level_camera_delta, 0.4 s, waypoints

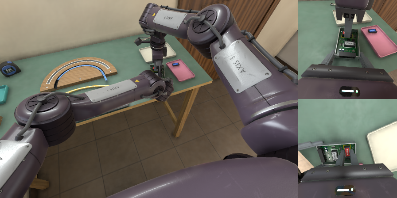R 38 530 594, -1 100 0, -3 0 100, 17. L 45 544 508, -2 61 79, 100 0 2, 75. Camera 1361, 0 81 59, 100 0 0

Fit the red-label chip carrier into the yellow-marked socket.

R499503500500500500483 L501500500500500500490
